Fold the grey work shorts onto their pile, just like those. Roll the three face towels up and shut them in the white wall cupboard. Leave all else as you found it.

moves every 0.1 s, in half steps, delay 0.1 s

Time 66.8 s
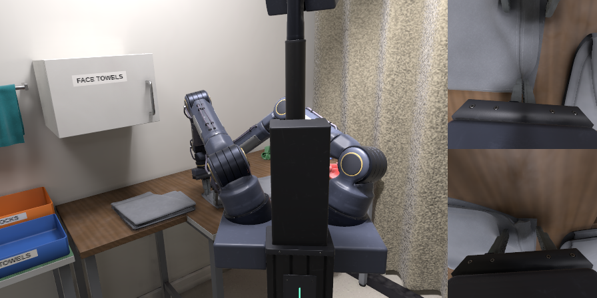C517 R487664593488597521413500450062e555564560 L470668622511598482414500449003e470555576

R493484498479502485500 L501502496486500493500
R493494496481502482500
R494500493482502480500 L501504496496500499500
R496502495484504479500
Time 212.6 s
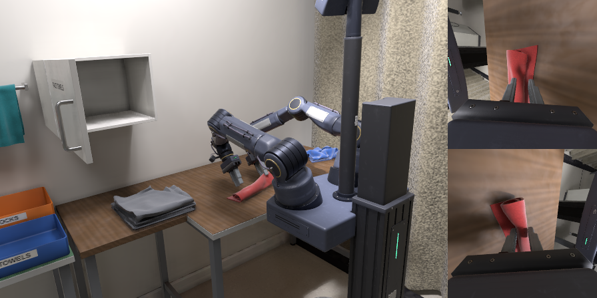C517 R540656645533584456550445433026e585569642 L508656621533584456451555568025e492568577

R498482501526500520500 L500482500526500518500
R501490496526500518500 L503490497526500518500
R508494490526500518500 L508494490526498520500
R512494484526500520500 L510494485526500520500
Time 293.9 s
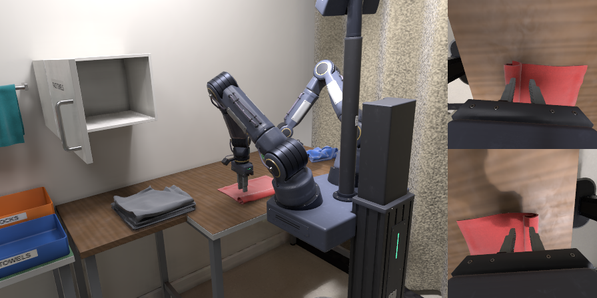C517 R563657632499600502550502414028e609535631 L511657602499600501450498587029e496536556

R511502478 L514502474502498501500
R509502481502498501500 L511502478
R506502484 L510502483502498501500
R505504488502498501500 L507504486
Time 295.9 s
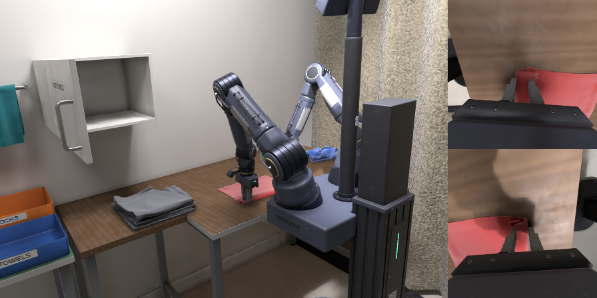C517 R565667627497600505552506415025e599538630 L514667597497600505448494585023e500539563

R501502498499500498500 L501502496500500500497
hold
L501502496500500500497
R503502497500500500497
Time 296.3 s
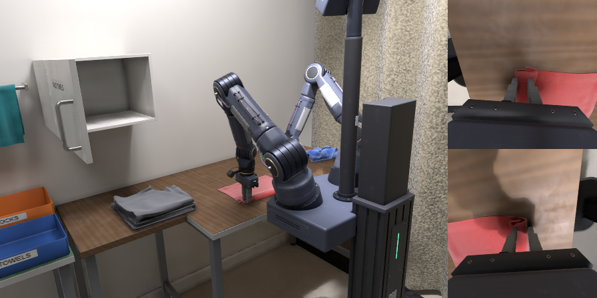C517 R565667627497600505552506415023e599538630 L514667597497600505448494585018e501538563

hold
R503502497500500500497
hold
hold
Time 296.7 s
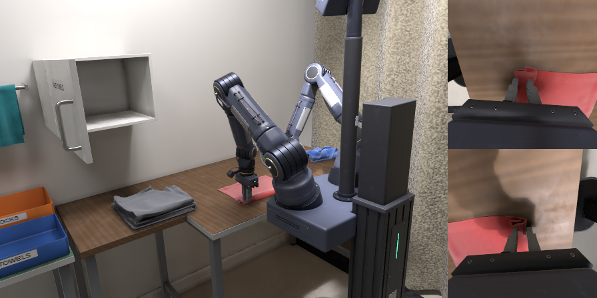C517 R565667627497600505552506415018e598537630 L514667597497600505448494585018e501538563

R503502497499500498497 L501502498498500501497
hold
R502502499499500498497
hold
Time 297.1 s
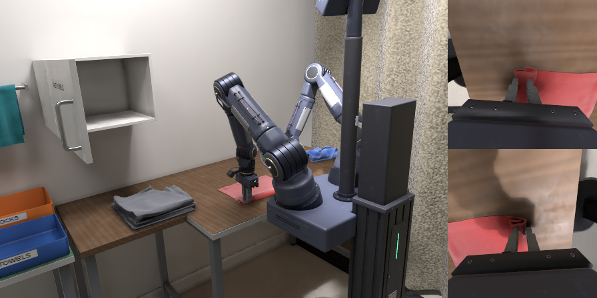C517 R565667627497600505552506415014e599538630 L514667597497600505448494585018e501538563

R502504499500500500497
L501502496500500500497
hold
hold
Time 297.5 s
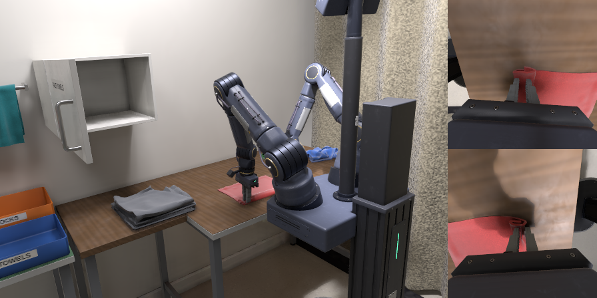C517 R565667627497600505552506415012e598538630 L514667597497600505448494585014e501538563

hold
R501502498500500500497 L501502496498500499497
hold
R502504499500500500497 L501502498500500500497
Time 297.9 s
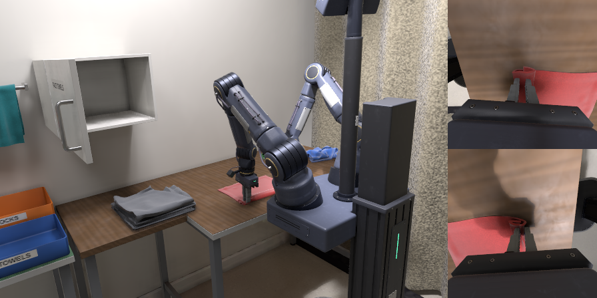C517 R565667627497600505552506415009e599537630 L514667597497600505448495585012e500539563

L501502498500500500500
R504504499 L501502496500500500497
hold
L501502496498500501497
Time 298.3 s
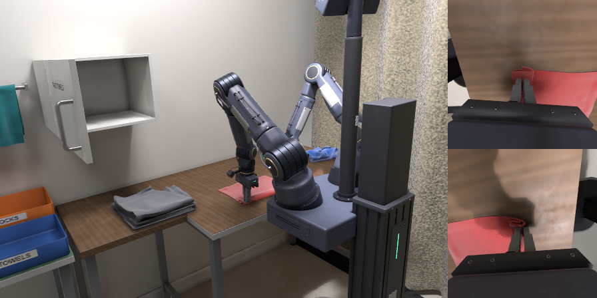C517 R565667627497600505552506415006e599537630 L514667597497600505449494586005e501538563

hold
hold
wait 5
L501492498499498498500
L501482498499496498520
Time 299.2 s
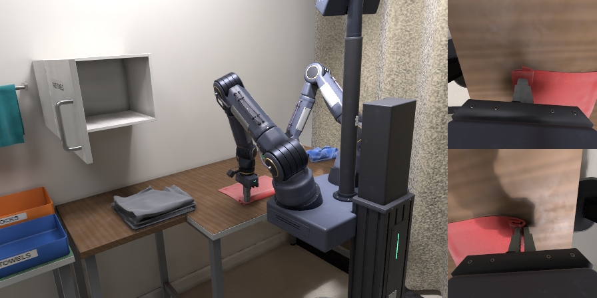C517 R565667627497600505552506415006e599537630 L514667597497600505448495585000e500538562

L501480498
L503482497500496500528
L507486494502496501500
L508492490505498503500
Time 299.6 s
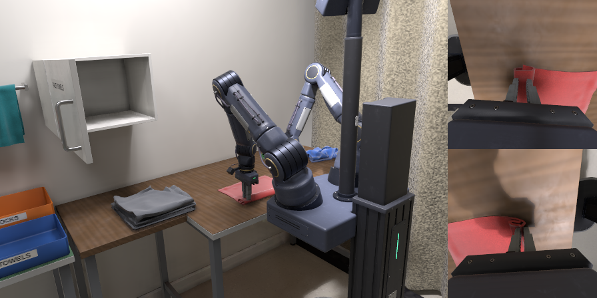C517 R565667627497600505552506415006e599537630 L515663596497600505446494584028e501536560

L509496487505500503500
L509496487505500503500
L508500492505500503500
L505506495
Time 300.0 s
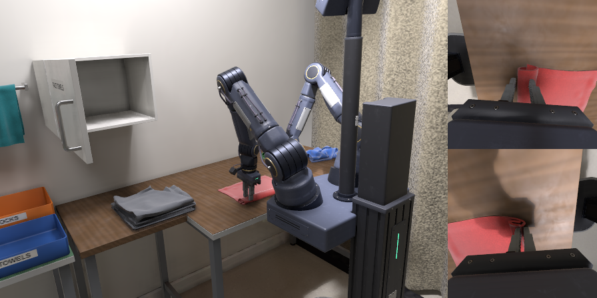C517 R565667627497600505552506415006e599537630 L516663594495600509446490583028e506533560

L502512499
L500516500
L498522501
L499524502
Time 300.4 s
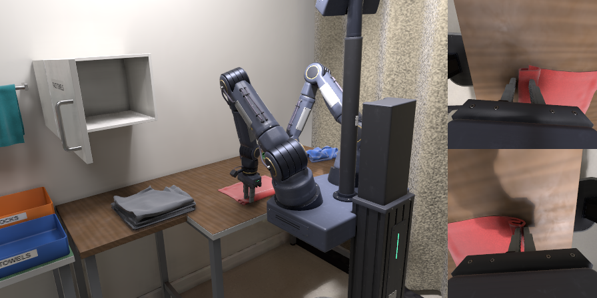C517 R565667627497600505552506415006e599537630 L516667594495599509446490583028e507535564

L499516502
L500508500500500500497
hold
L499504498502500501500
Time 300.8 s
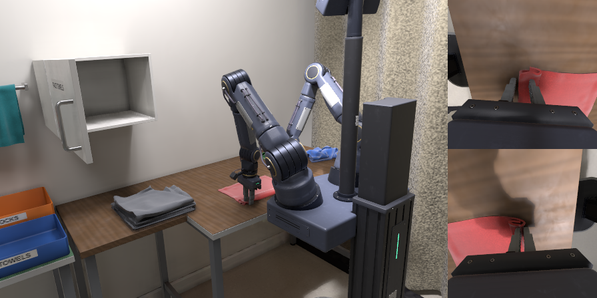C517 R565667627497600505552506415006e598537630 L516668594495599509446489583028e508536566

Le513500509
L501504498502500501497
L501504498502500501500
L503504495502500501497e520500511
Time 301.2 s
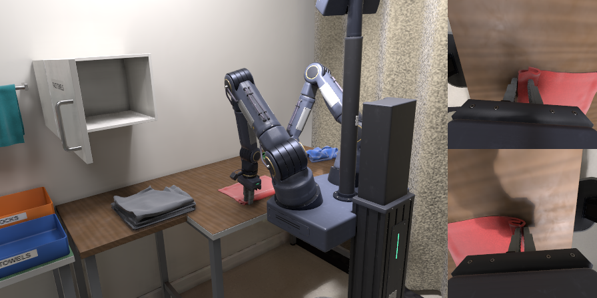C517 R565667627497600505552506415006e598537630 L516668595493599512446486583022e512535567

L503504495501500502500
L503504495498500501497
hold
L501504496500500500497
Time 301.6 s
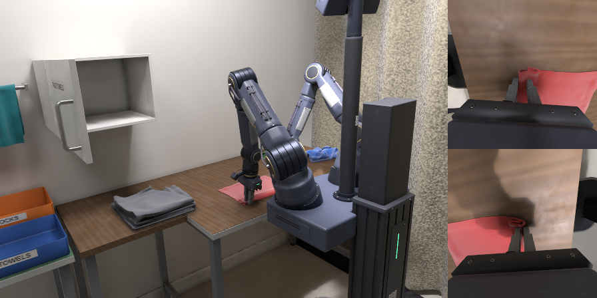C517 R565667627497600505552506415006e598537630 L516668595492599512446485583018e513534568

hold
L503504495498500499497
L501504496498500499500
L501504496500500500497
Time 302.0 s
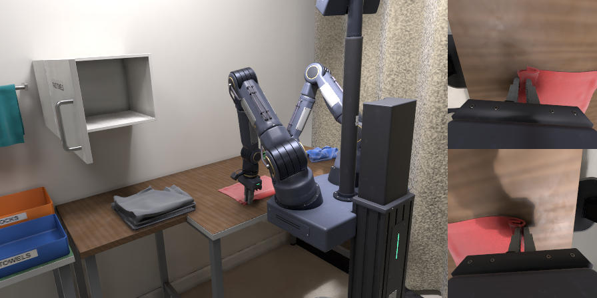C517 R565667627497600505552506415006e598537630 L516668595493599513446485583014e513534568

hold
L503504495498500501497
L501504496498500499500
L501504496498500499497
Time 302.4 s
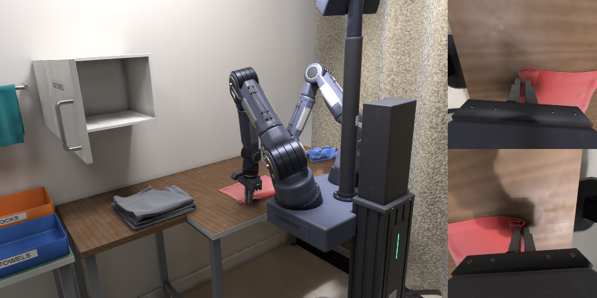C517 R565667627497600505552506415006e598537630 L516668595492599513446485583009e514534568

hold
hold
R502500501492498494500 L498500499488498495500
R502494501482496488500 L498494499478498487500
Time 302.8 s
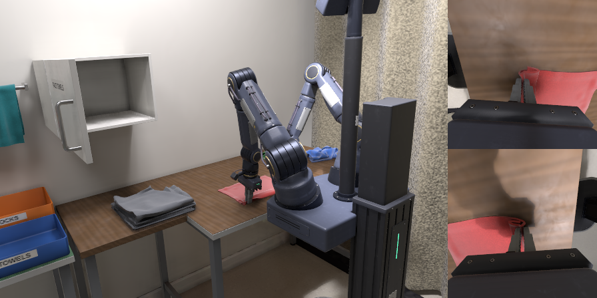C517 R565667627498600504553504415006e600538631 L516668595493599510446488583005e509535566

R501492504477496485500 L496490499470498481500
R501492502477496485500 L496486499470498479500
R501492502477496485507 L498488501470498479500
R501490504473498485500 L496490501470500479500
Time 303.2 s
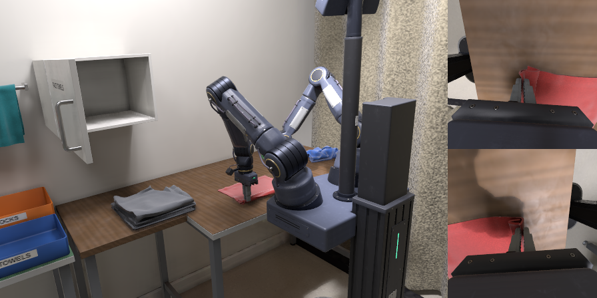C517 R565665628509599488554485417005e607545639 L515665595507599489445513582005e492544560

R500490506471500483500 L497492503470500479500
R498490507470500481500 L495490505470500479500
R496492507470500479500 L496490507470500479500
R496492507470500479500 L494492508470500481500
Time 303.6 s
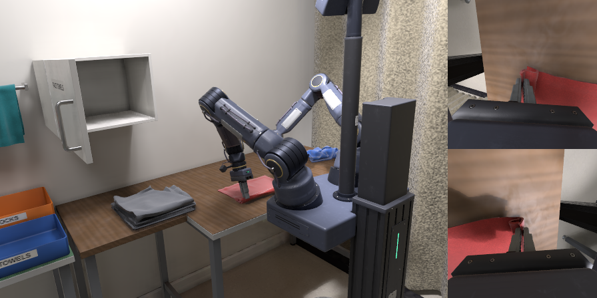C517 R564664630521592468551462423005e607554645 L514664597521593469449538577005e486553562

R496492507470500479500 L494492508470500481500
R494492508472500481500 L494492508470500481500
R494494510472500483500 L492494508472500481500
R492496510475500484500 L492496510474502482500
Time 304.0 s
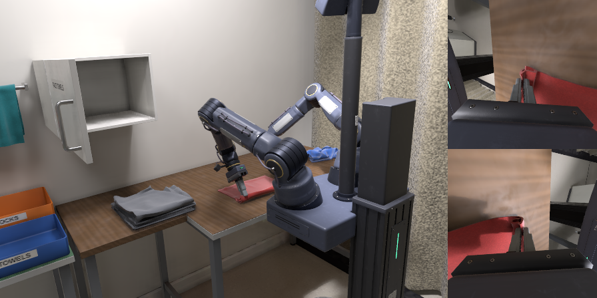C517 R562662632533580450544440433005e602564648 L512662599533580450456560567005e485564568

R493500512475500484500 L491500513475502484500
R493502512477500483500 L491502513475502486500
R493504514477502483500 L491504513475500486500
R491506513477500485500 L489506513477500485500
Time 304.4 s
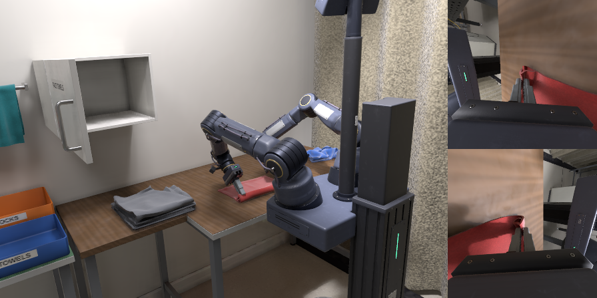C517 R560662635541566437536425445005e595577649 L510662602541566437464575555005e487577575

R492508515487500491500 L488508516
R490510515499500498500 L488510518498502501500
R490510517507502502500 L488510518505502505500
R490512517507500504500 L488510518508502506500
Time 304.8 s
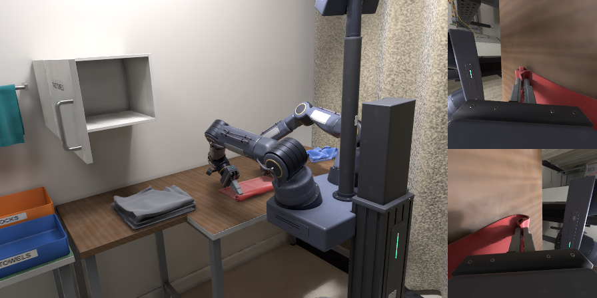C517 R558664639543561434533421448005e591584648 L508665606543562434467579552005e490585579

R493506512505500505500 L491506511
R497502503
L501502498
hold
L501500498500500500512
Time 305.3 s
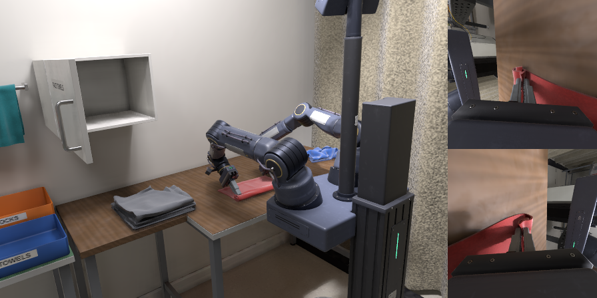C517 R557665640541564435534423446005e591584648 L506665608541564435465577554005e491585580

L503496495
L504492493
hold
L503496497
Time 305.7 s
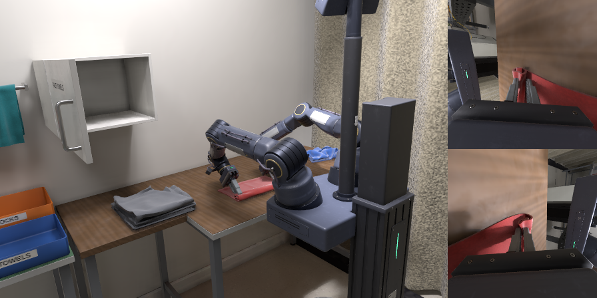C517 R557665640542564435534423446005e591584648 L507665607541564435466577554017e490584579

L501498498501500502497
L500496500
L492492510508500506509
L485488521517500510500
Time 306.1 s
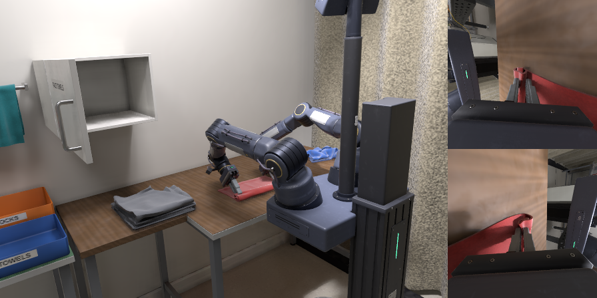C517 R557665640542564435534423446005e591584648 L506664608540566437464575555014e490583579

L485482521523500515500
L493480512525500516500
L499476504528500517500
L500474500530500519500
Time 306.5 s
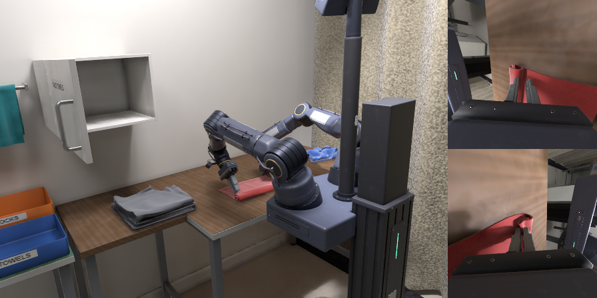C517 R557665640542564435534423447005e591584648 L504660611532580449456560567016e489571575

L502476499530500519500
L504482499529500517513e493438458
L505490496530500519500e495444460
L506496492530500519500
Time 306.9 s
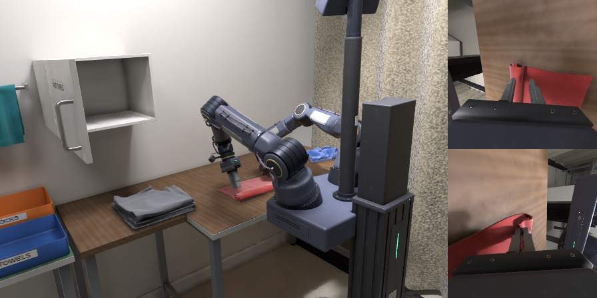C517 R557665640542564435534423446005e591584648 L505657611520592468450538578029e487557566

L509500489530500519500
L513500486530500519500
L516500481530500519500
L517498477530500519500
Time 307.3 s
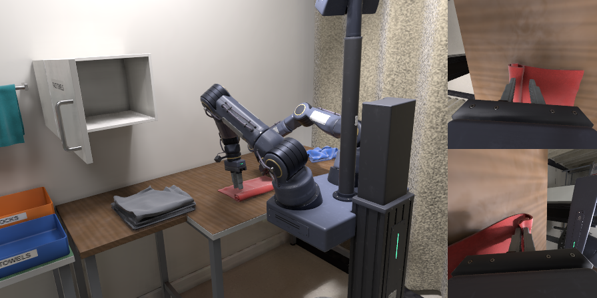C517 R557665640542564435534423447005e591584648 L507657608507599489446513583029e490545559

L520498474530500519500
L522498473528500517500
L518498481520500511500
hold
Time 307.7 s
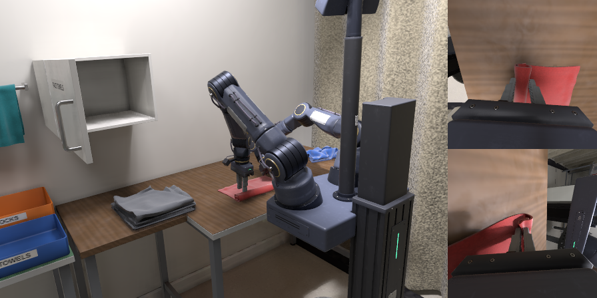C517 R557665640542564435534423446005e591584648 L511657604495600507446491584029e498535556

L501500498
hold
hold
hold
L503508495502502501500
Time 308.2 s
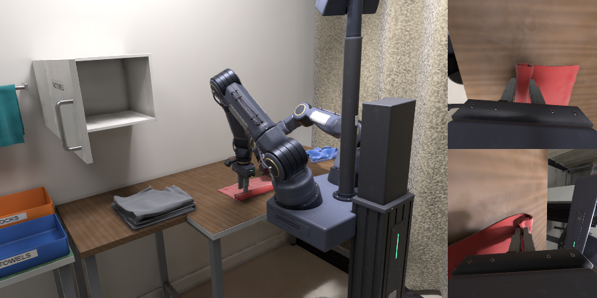C517 R557665640542564435534423446005e591584648 L511657603495600508446491584029e498535556

L502518493505502503500
L503524495505500505500
L501524498505500503500
L504524499
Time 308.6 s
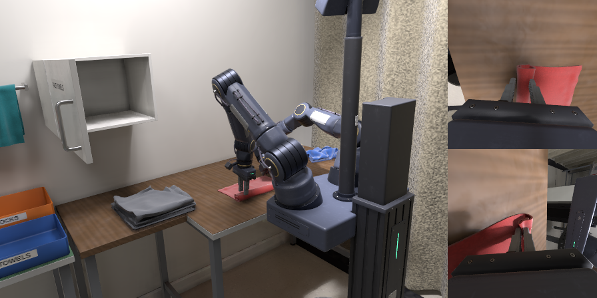C517 R557665640542564435534423446005e591584648 L511661603493599511447487584029e501535560

L501524498
L500524500
L498524501
hold
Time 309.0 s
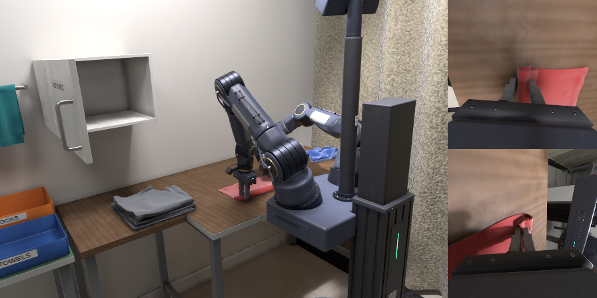C517 R557665640542564435534423446005e591584648 L511666603493599511447487584029e502538564

L499506498500500500497
L501502498501500502500
hold
L501502498502500501497
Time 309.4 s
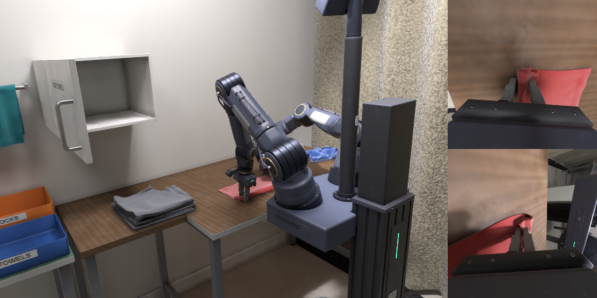C517 R557665640542564435534423446005e591584648 L511667603492599512447486584026e504538565

L501502496502500501500
L501500496502500501497
hold
L501500496501500502497
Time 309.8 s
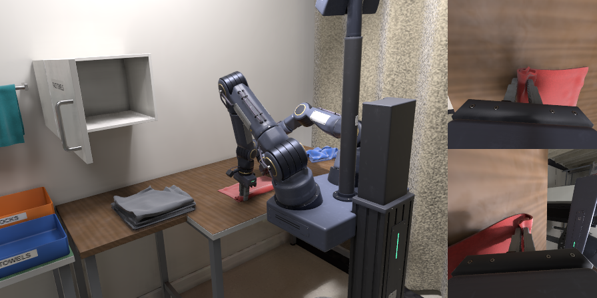C517 R557665640542564435534423446005e591584648 L511667603491599514447483583021e506537566

hold
L501502498500500500497
L501502498
L501502498500500500497
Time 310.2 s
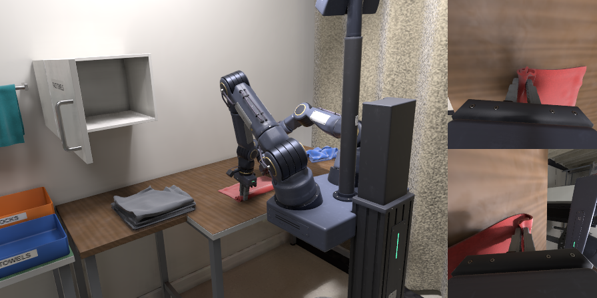C517 R557665640542564435534423446005e591584648 L511667603491598515447483583017e506537566

hold
L501502498500500500497
hold
L501502496500500500497
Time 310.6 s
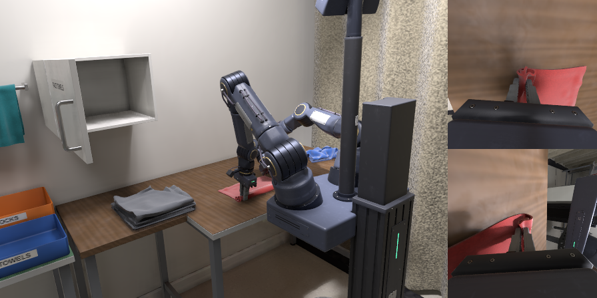C517 R557665640542564435534423446005e591584648 L511667603491598515447482583015e507537566

hold
L501502498498500501497
hold
L499502498499500498497
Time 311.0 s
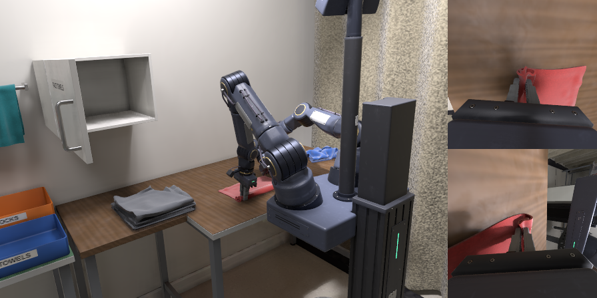C517 R557665640542564435534423446005e591584648 L511667603490598514447483583014e507537566

hold
L501502498500500500500
hold
hold
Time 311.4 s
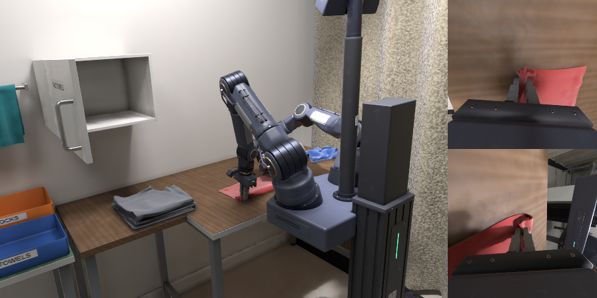C517 R557665640542564435534423446005e591584648 L511667603491598515447483583014e507537566

R503496497502500499511
R505492495
R505492495
hold
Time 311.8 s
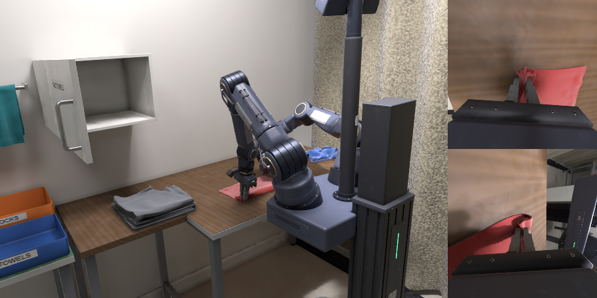C517 R558665640542564436534423446005e591582648 L511667603491598515447483583014e507537566

hold
R498498501
R491494511508500506500
R483488521518500512500
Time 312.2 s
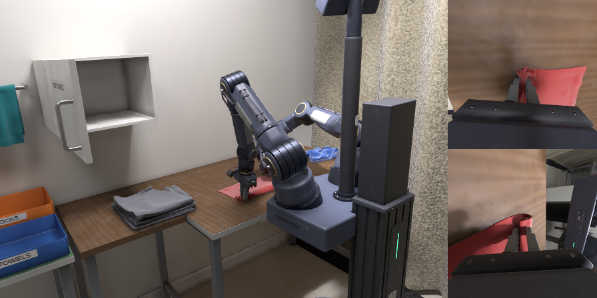C517 R557664640541566437535425445016e591582648 L511667603491598515447483583014e507537566

R485480521525500514500
R491478511527500515500
R499476502528500517500e537434498
R502474499530500519500
